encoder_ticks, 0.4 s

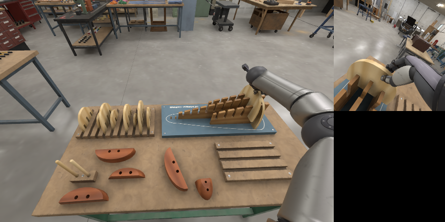R joints 115 45 46 57 -111 -67 116, 643 -470 230, 39 -11 -91, -1 -99 12, 7, tips 13 29 105, 20 49 105, 6 49 105, -8 36 47. Torso joints 835. Base. Camera 132 -5 649, 69 -2 -72, -3 -100 0
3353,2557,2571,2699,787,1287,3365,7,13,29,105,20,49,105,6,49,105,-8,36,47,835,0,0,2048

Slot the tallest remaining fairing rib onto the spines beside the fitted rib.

3336,2557,2565,2701,782,1302,3384,0,17,47,98,18,41,102,5,41,102,-8,36,47,835,0,0,2048
